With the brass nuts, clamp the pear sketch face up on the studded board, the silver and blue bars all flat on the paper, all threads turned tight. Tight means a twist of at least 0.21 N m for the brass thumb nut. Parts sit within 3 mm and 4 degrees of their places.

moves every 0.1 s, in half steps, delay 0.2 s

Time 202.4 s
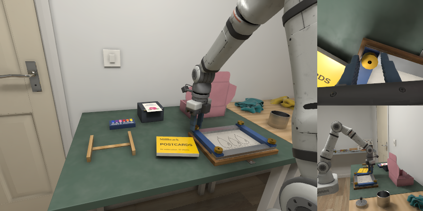C521 R541582402500600500570500572036e558464332

R500500500500386500500
R500500500500386500500
R500500500499386498500
R500500500499386498500
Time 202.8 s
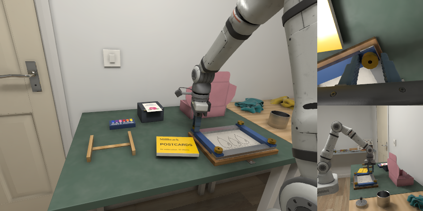C521 R541582402500600500495500600036e558465332

R500498500500386500500
R500498500500386500500
R500500500499386498500
R500500500499386498500
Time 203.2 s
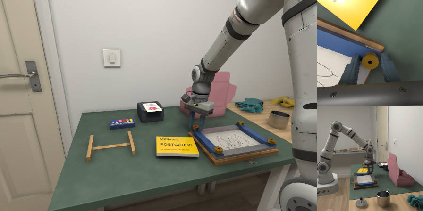C521 R541582402500600500423500564036e558465332

R500500500500386500500
R502500499500388500500
R502500499499388498500
R500500500500386497500
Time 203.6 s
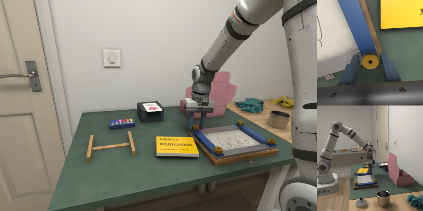C521 R541582402500600500401500486036e558465332

R500500500500386500500
R500498500500386500500
R500500500500386500500
R500500500502386499500
